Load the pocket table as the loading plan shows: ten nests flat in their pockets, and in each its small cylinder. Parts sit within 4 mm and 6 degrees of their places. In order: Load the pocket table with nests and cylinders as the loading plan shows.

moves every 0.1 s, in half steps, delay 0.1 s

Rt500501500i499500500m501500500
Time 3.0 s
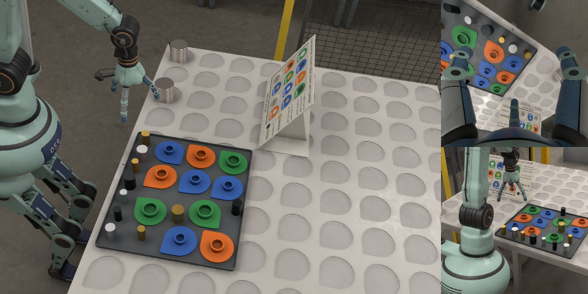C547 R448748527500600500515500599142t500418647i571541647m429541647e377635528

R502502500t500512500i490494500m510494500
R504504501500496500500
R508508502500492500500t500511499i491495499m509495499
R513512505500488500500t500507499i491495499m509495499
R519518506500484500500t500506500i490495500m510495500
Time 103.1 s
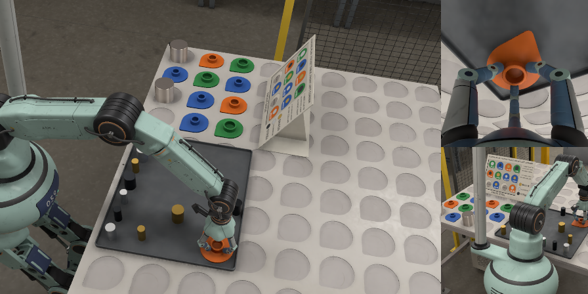C547 R521814438500600500591500541042t500472647i525515647m475515647e454698455

Rt500504499i494497498m505497498
Rt500510496i487492494m513492494
Rt500517493i480489490m520489490
Rt500517493i480488490m521489490
hold
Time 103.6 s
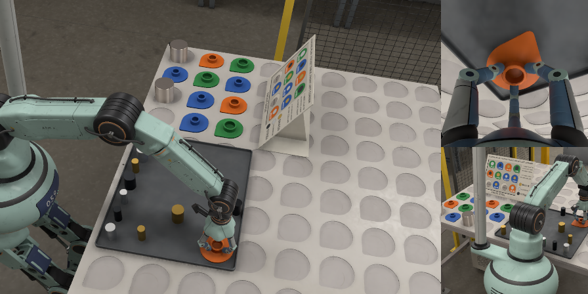C547 R521814438500600500591500541039t500473646i524514646m476513646e454698455

R500492500
R499484504500498500500
R495476521500494500500
R490476541500488500500
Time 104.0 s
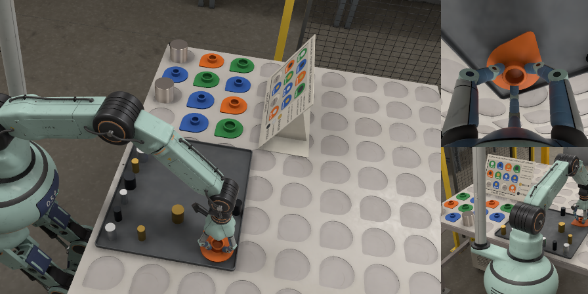C547 R521812439500600500591500542038t500473646i524514646m476513646e453695456

R485476564500482500500
R479482583500476500500
R472486602500470500500
R469490614500466500500
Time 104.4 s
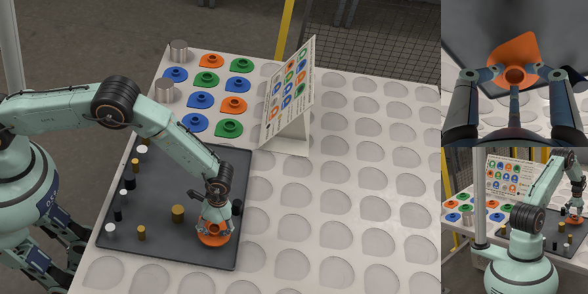C547 R517807455500600500583500556038t500473646i524514646m476513646e451686466

R466494617501464502500
R464496619501462502500
R464498621500462500500
R462498619500464500500
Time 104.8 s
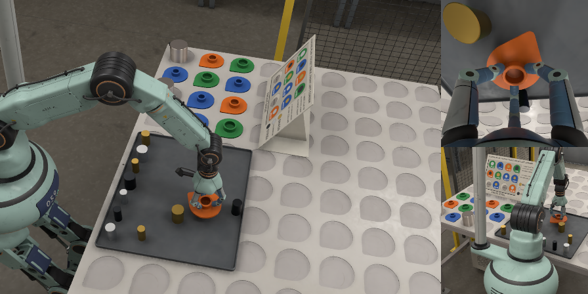C547 R509806480500600500565500576038t500473646i524514646m476513646e448680479

R460498620502464500500
R458498618502464500500
R456498619501464502500
R457498615500464500500
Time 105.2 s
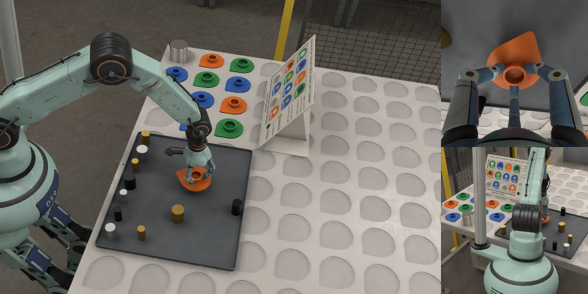C547 R499806506500600500541500591038t500473646i524514646m476513646e444677493

R457498615500464500500
R455498615502464500500
R452500618502464500500
R450500616502464500500
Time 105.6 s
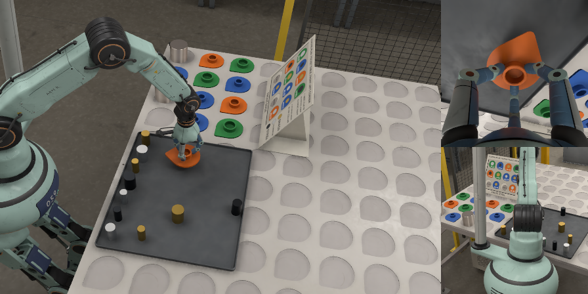C547 R489806531500600500515500599038t500473646i524514646m476513646e439676506

R449498613502464500500
R447500615500464502500
R447502613500464502500i482487491
R450502608502464500500
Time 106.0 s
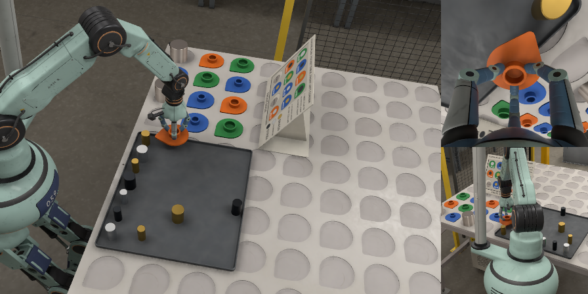C547 R478806556500600499487501599038t500473646i524514646m476513646e434678520

R453504596502468500500
R455506586502472500500
R463508569502478500500
R474508551502484500500
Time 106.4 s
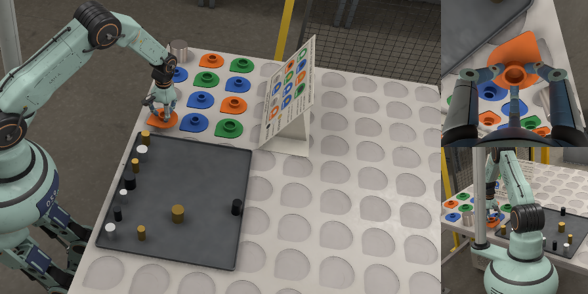C547 R467807576500600500465500594038t500473646i524513646m477514646e428682530

R484510531500490500500
R492510517500494500500
R496506507
hold
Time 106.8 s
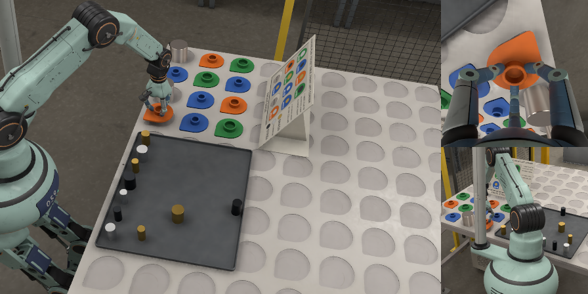C547 R464809582500600500459500591038t500473646i524513646m477514646e427685534

hold
R506510499499498498500
R510520500495496495500
R508524502495496495500
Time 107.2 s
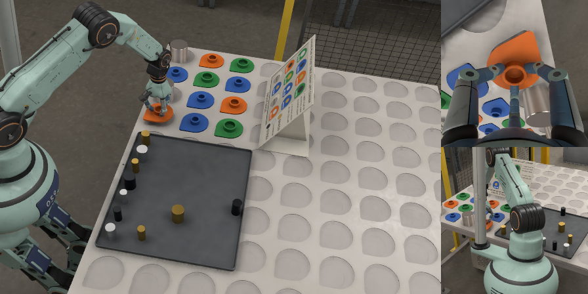C547 R465811582501600499458501591038t500473646i524513646m477514646e428687535

R502520500
R500514500
R500508500i481488491m519488491
R497504503502500500500
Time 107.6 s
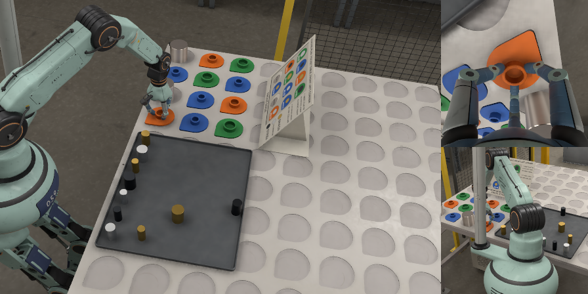C547 R465815583503600497456504590038t500473646i524513646m477514646e428689536

R495502505501500502500
R498502501503500503500
R500504498505500503500t500512496i486491494m515492494
R500504498t500504498i495497498m505497498
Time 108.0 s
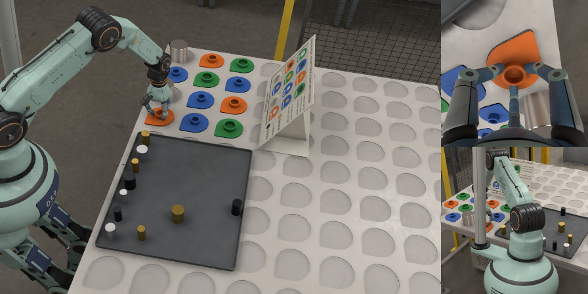C547 R465815583501600499456501590038t500472646i524513646m476513646e429690535

Rt500499500i501501500m499501500
R500500500t500497500i503502500m498502500
Rt500496500i504502500m496503500
Rt500494500i506503500m495504500
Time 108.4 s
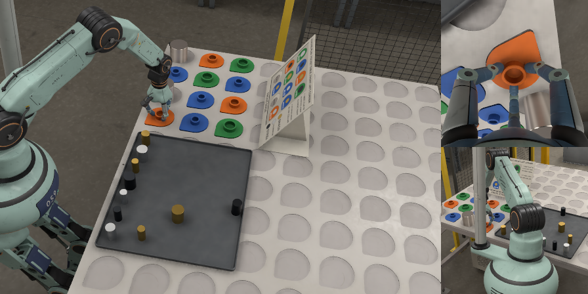C547 R465816583500600500456500590043t500470646i526515646m474514646e429690535

hold
R500498500t500498500i503502500
R500488500
R500476498
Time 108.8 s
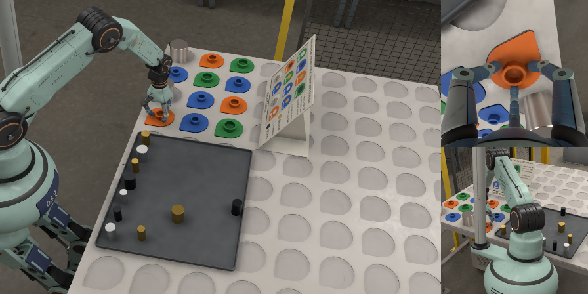C547 R465815583500600500456500590054t500465646i531517646m469517647e429689535

R499458485
R497446469t500504500i496498500m504498500
R496444439
R494452410t500504500m504498500
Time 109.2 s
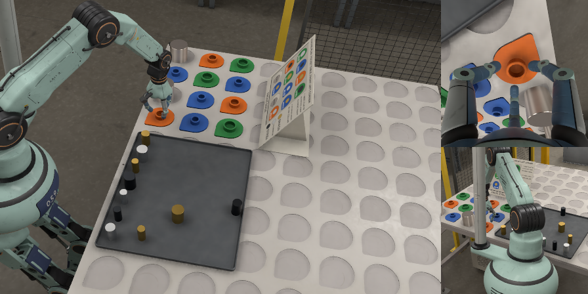C547 R465806578501600500456500590051t500467646i529517646m471517647e427678529

R490464391t500504499i495497499m505497499
R487474380t500500501i500499500m501500500
R486482376t500500501i500500501
R484490375t500499501i501501501
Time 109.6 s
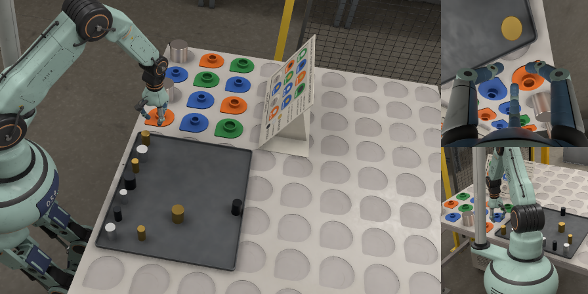C547 R463798554501600501456499590043t500470647i526515646m475515646e426665514

R482494375498502501500m499500500
R482498377
R481498379
R478498376
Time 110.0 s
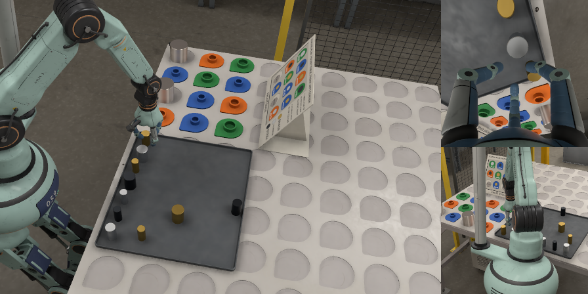C547 R459797527500600501457499590045t500470647i527516647m474515646e425657499

R475498377
R473498377
R473498377
R471498378
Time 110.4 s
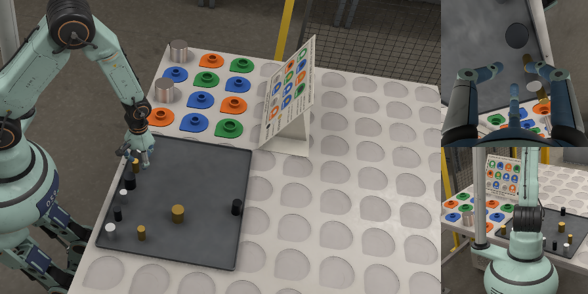C547 R454797500500600501457499590045t500470647i527516647m473515646e424653485

R470498380
R467498377
R467498379
R467502386
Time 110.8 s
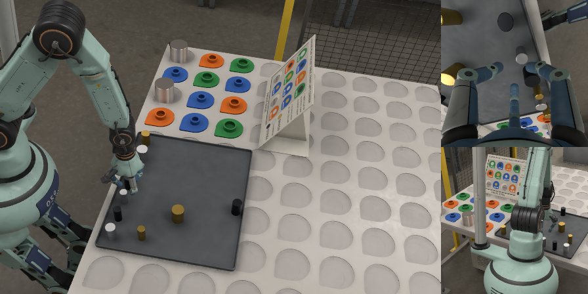C547 R447796473500600501457499590045t500470647i527516647m473515646e421650471

R469504396
R472504407
R476508425
R481512442
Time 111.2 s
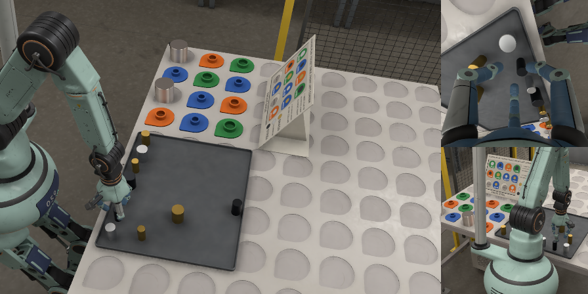C547 R441797452500600501457499590045t500470647i527516647m473515646e419650459

R488512464
R494510480
R498508491
R499504498500502500500
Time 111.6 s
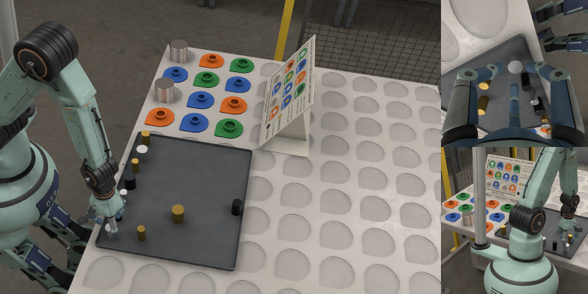C547 R439799445500600500457500590045t500470647i527516647m473515646e420652456

hold
hold
R498514501
R495528503
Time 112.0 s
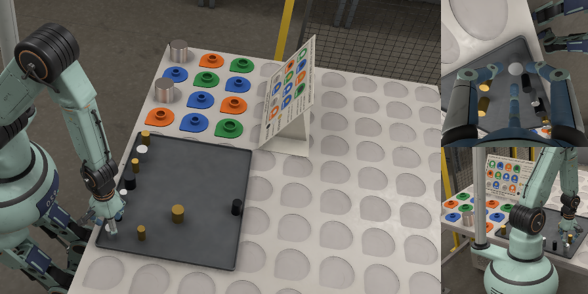C547 R439800445500600500458500591045t500470647i527516647m473515646e421653455

R497534503
R500534502t500503500i497498500m503498501
R502526500t500506498i493496498m506497498
R502516499500500500500t500506500i496497500m503498500
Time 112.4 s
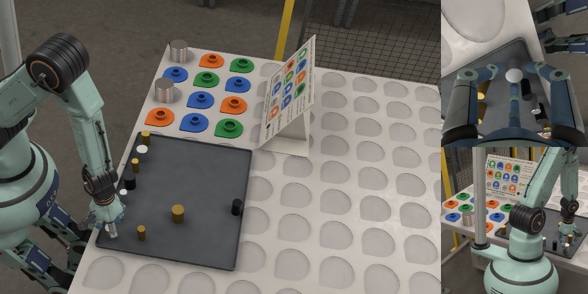C547 R438807445500600500458500591042t500471647i525515647m474515647e427658453

Rt500505500i496497500m504498500
Rt500504501i497498501
Rt500505500i496498500m503498500
Rt500505500i495498500m504498500
